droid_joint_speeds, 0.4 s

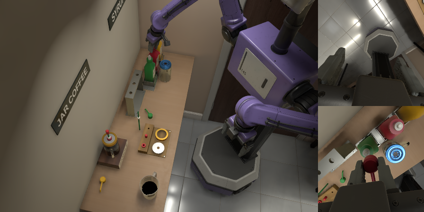R joints 162 5 -32 120 7 -38 50, 398 -473 290, 8 -19 -98, -94 -35 0, 27. L joints 156 51 44 117 96 102 -164, 409 224 410, 0 0 -100, 0 -100 0, 94. Torso joints 821. Base. Camera 872 484 1280, -27 -50 -82, -89 46 1

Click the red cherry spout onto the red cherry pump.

[0.26, 0.47, -0.42, -0.05, -0.29, 0.14, -1.19, 0.82, 0.00, 0.01, -0.01, -0.01, -0.01, 0.00, -0.02, 0.00, 0.000, 0.000, 0.000, 0.000]
